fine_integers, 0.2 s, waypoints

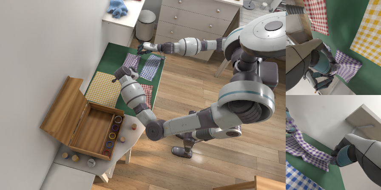R 685 -356 52, 58 3 -82, 81 3 58, 0, tips 20 52 154, 30 67 156, 5 61 154. L 696 -154 64, 35 -82 -44, 83 5 56, 0, tips 18 -47 154, 30 -59 154, 5 -62 155. Base. Camera 440 741 1328, 7 -49 -87, -95 -29 9
68467,-35593,5154,18403,19111,6191,0,1969,5246,15389,3016,6684,15582,544,6139,15433,69564,-15415,6353,16256,12418,-3106,0,1750,-4681,15350,2975,-5929,15379,511,-6197,15495,0,0,0

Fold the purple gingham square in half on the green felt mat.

70606,-35634,9412,18440,19141,6180,0,2198,6381,15040,2946,5834,15293,580,5941,15310,72009,-15337,10107,16261,12412,-3112,0,2190,-5862,15016,2896,-5432,15229,570,-5780,15303,21,56,-1
